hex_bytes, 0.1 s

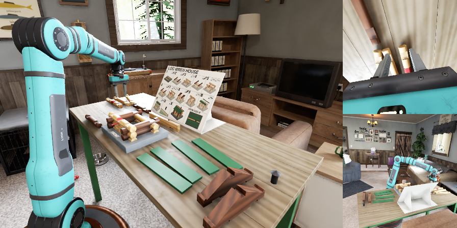R -327 311 1140, 0 100 0, -76 0 -65, 47. Camera 405, -1 37 93, 100 2 0

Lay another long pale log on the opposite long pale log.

70578383F800800800925
